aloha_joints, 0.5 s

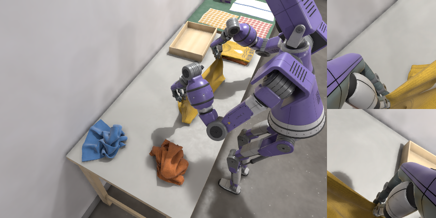R joints 48 33 -23 122 36 -113 39, 424 -184 176, -29 1 -96, 96 -3 -29, 0, tips 16 39 125, 22 53 126, 2 47 124, -12 47 122. L joints 43 28 -9 118 32 -115 21, 435 231 176, -30 1 -95, -95 3 30, 0, tips 16 -36 125, 21 -51 126, 4 -49 125, -12 -47 122. Torso joints 483. Base. Camera 68 967 1091, 35 -52 -78, -83 -55 0
[0.758, 0.488, -0.155, 2.067, 0.558, -2.008, 0.363, 0.00, 0.016, -0.036, 0.125, 0.021, -0.051, 0.126, 0.004, -0.049, 0.125, -0.012, -0.047, 0.122, 0.836, 0.573, -0.400, 2.133, 0.633, -1.976, 0.684, 0.00, 0.016, 0.039, 0.125, 0.022, 0.053, 0.126, 0.002, 0.047, 0.124, -0.012, 0.047, 0.122, 0.483, 0.000, 0.000, 0.000]

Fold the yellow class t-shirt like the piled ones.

[0.780, 0.657, -0.239, 2.146, 0.769, -2.009, 0.549, 0.00, 0.022, -0.082, 0.097, 0.018, -0.023, 0.110, 0.005, -0.038, 0.118, -0.012, -0.048, 0.122, 0.887, 0.679, -0.469, 2.214, 0.795, -2.000, 0.832, 0.00, 0.022, 0.085, 0.096, 0.018, 0.022, 0.109, 0.005, 0.038, 0.118, -0.012, 0.048, 0.122, 0.483, 0.000, 0.000, 0.000]
